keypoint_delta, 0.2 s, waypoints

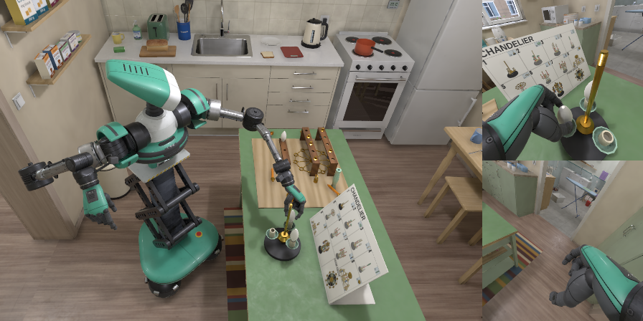R -404 899 666, 24 97 8, 29 1 -96, 42, tips 15 8 124, 15 86 125, 6 44 75, -10 40 66, -21 39 59. L 266 1119 864, -20 87 -46, -92 -1 39, 15, tips 17 -26 124, 15 -68 125, 7 -44 64, -10 -40 57, -21 -40 52. Base. Camera 1278, 3 68 73, 100 -4 0

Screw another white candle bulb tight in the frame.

R500500500499500504501500495t500500500m500500500r500500500l500500500 L507500495500501506470501512t500476492i504523492m500499499r500500500l501500500 B500500500
